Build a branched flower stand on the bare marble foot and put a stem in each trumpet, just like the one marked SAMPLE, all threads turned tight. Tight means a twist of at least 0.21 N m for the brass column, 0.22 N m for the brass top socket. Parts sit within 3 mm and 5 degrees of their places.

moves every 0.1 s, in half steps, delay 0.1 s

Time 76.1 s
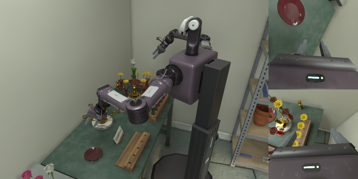C531 R538671695433574503506501600110e635619635 L422700482447585500415447500042e497628418

hold
R502498496
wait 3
R502498499 B500498504
B501492514
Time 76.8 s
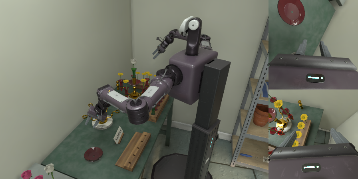C531 R538671694433574503506501600110e635619635 L422700482447585500415447500042e498628418

B502484528
B503477542
R506502503500500500500 B504471553
B506467561
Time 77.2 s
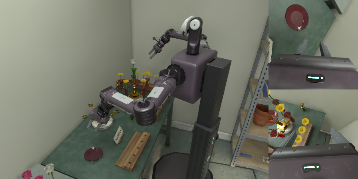C531 R527671695433574498498501600110e628619643 L428701473447585496415447493042e509628416

B507463567
B507462571
B506462571
B506463569
